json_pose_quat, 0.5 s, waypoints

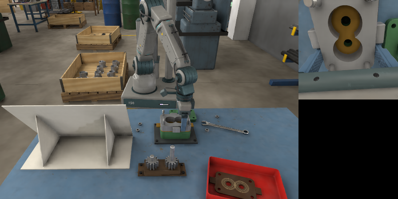R 465 222 72, 0 -2 -100, -99 -11 0, 92. Base. Camera 1234 164 635, -86 -10 -51, -11 99 -1
{"arm": {"position": [0.465, 0.222, 0.072], "rotation": [0.007, 0.743, -0.669, 0.005], "gripper": 0.092}, "base": [0.000, 0.000, 0.000]}

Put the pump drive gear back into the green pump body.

{"arm": {"position": [0.465, 0.220, 0.072], "gripper": 0.108}}
